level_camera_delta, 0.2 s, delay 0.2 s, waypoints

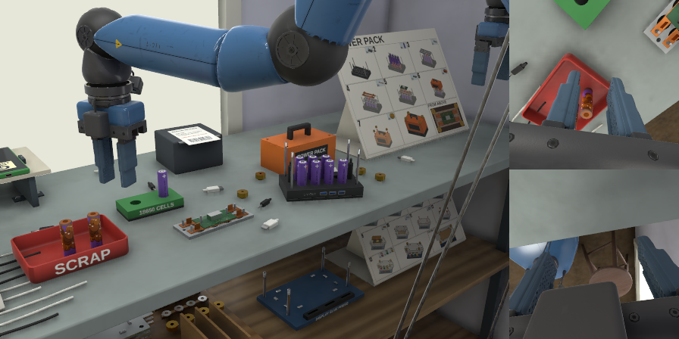R 542 228 1189, 0 100 0, 80 0 60, 94. L -221 310 781, 0 100 0, 92 0 -40, 32. Base. Camera 417, 0 36 93, 100 0 0

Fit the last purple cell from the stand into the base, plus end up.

R500500501 L547485615500526500500 B500500500
